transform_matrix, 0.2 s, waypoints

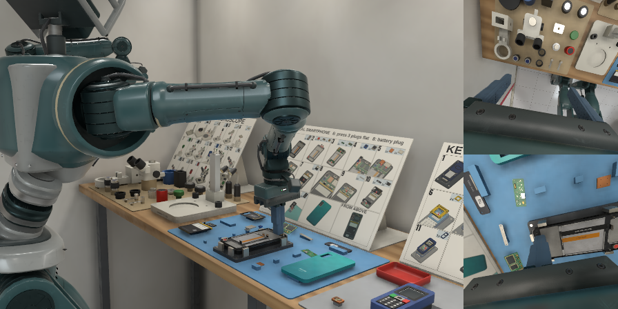R 479 -211 40, 7 0 -100, -100 1 -7, 0. L 364 430 296, 0 0 -100, 0 -100 0, 110. Base. Camera -278 -1026 415, 59 79 -17, 80 -60 1
right matrix: -0.012 -0.998 0.068 0.479 -1.000 0.012 0.000 -0.211 0.000 -0.068 -0.998 0.040; gripper: 0.000
left matrix: 1.000 0.001 0.003 0.364 0.001 -1.000 0.000 0.430 0.003 0.000 -1.000 0.296; gripper: 0.110
base: 0.000 0.000 0.000

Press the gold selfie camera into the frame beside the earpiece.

right matrix: -0.011 -0.998 0.061 0.478 -1.000 0.011 0.001 -0.211 -0.001 -0.061 -0.998 0.025
left matrix: 1.000 0.001 0.000 0.365 0.001 -1.000 0.000 0.430 0.000 0.000 -1.000 0.295
